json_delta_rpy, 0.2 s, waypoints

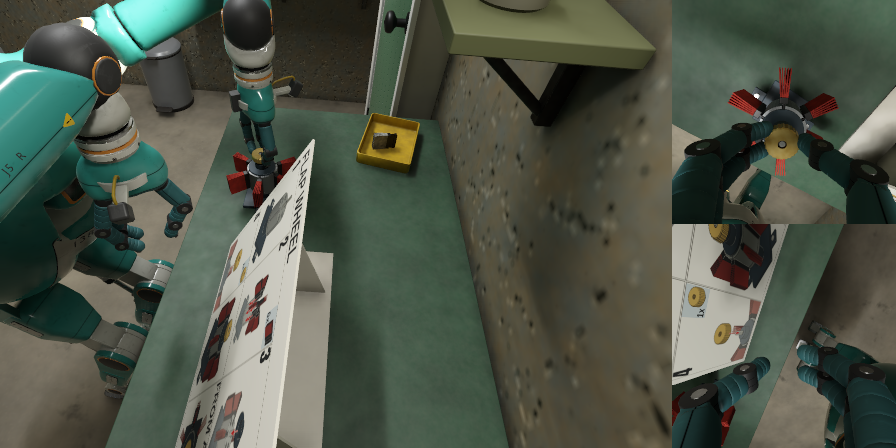R 381 -143 170, -1 0 -100, -87 -48 1, 26, tips 0 -22 145, 12 21 146, -12 21 147. L 462 110 117, 0 -1 -100, 57 -82 1, 24, tips 0 21 144, 12 -19 145, -12 -21 146. Base. Camera 644 -435 591, -4 64 -77, 99 13 6

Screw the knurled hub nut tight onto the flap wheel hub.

{"right": {"position": {"x": -0.5, "y": 0.0, "z": 0.2}, "grip": 0.20, "thumb": {"thumb_x": 0.0, "thumb_y": -0.1, "thumb_z": 0.0}, "index": {"index_x": 0.0, "index_y": -0.5, "index_z": 0.2}, "middle": {"middle_x": 0.0, "middle_y": 0.1, "middle_z": 0.0}}, "left": {"position": {"x": -3.2, "y": -0.6, "z": 0.1}, "rotation": {"roll": 0.5, "pitch": -0.2, "yaw": -26.7}, "grip": 0.07, "thumb": {"thumb_x": 0.0, "thumb_y": -27.4, "thumb_z": -13.5}, "index": {"index_x": 0.0, "index_y": 19.1, "index_z": -7.8}, "middle": {"middle_x": 0.0, "middle_y": 23.2, "middle_z": -9.3}}, "base": {"forward": -0.1, "left": 0.0, "turn_left": 0.0}}
